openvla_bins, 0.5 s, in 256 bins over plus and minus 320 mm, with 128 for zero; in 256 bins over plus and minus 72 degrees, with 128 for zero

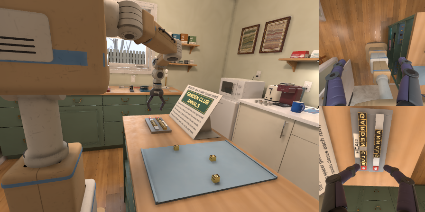R -26 19 1020, -7 94 33, -96 3 -28, 58, tips 0 -38 146, 0 37 147. L -570 -239 771, -6 96 27, 96 -2 28, 126, tips 0 75 146, 0 -74 147. Base. Camera 416, 6 -96 -27

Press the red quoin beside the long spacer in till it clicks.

135 125 117 125 128 127 120 128 128 128 128 128 128 128 128 128 128 128 128 255 128 128 128 128 128 128 128 128 128
